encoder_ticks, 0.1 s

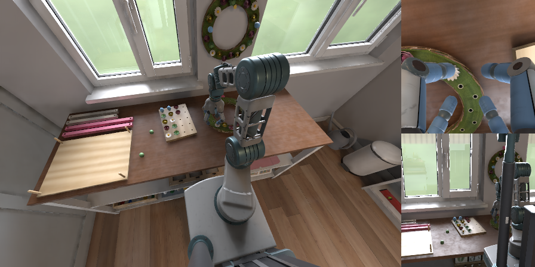R joints 22 -28 6 125 0 49 -30, 515 -35 876, 1 0 -100, 81 58 1, 60, tips 0 -40 157, 40 0 157, 0 39 157, -39 0 157. Torso joints 529. Base. Camera 10 148 1490, 56 -12 -82, -21 -98 0
2302,1734,2112,3475,2047,2601,1702,60,0,-40,157,40,0,157,0,39,157,-39,0,157,529,0,0,2048

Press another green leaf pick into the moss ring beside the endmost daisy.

2243,1719,2128,3447,2047,2613,1736,62,0,-41,157,40,0,157,0,40,157,-41,0,157,529,0,0,2048
